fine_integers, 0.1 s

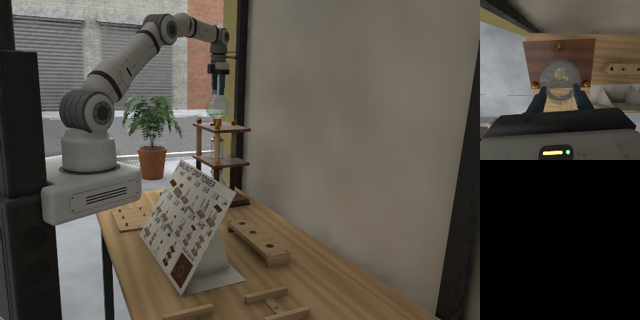R 741 90 1204, 0 0 -100, -38 -92 0, 52. Base. Camera -578 -984 1293, 79 57 -22, 59 -81 3
74146,9006,120371,30797,-6082,-24,5152,0,0,0

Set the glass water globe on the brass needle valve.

74174,9010,120387,30796,-6083,-18,6752,26,0,0
